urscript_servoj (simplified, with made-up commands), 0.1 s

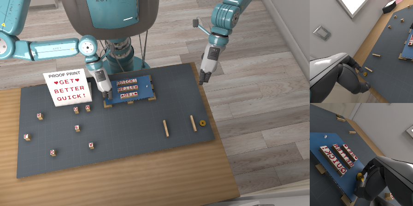R joints 59 36 -90 125 14 -83 82, 400 -89 31, 0 -1 -100, 99 16 0, 9, tips 17 30 106, 17 65 108, 6 44 66. L joints 95 72 -93 121 67 -52 32, 480 270 185, 0 0 -100, -91 41 0, 22, tips 15 -21 124, 15 -73 125, 6 -43 74. Torso joints 295. Base. Camera 868 -30 876, -41 14 -90, 22 97 5
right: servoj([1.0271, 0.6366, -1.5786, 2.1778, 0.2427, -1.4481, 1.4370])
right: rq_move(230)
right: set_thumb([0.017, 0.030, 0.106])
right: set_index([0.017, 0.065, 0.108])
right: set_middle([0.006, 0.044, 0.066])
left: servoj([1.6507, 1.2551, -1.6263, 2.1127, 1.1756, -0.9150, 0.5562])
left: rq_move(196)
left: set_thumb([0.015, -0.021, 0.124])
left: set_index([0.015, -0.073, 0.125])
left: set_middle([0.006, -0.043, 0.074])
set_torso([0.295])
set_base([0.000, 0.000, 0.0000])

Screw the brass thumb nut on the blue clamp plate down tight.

right: servoj([0.9908, 0.5927, -1.5609, 2.1547, 0.2120, -1.5402, 1.5185])
right: rq_move(255)
right: set_thumb([0.019, 0.046, 0.098])
right: set_index([0.021, 0.048, 0.099])
right: set_middle([0.006, 0.044, 0.064])
left: servoj([1.6501, 1.2545, -1.6266, 2.1092, 1.1777, -0.9132, 0.5530])
left: rq_move(198)
left: set_index([0.014, -0.072, 0.125])
set_base([0.000, 0.000, 0.0001])
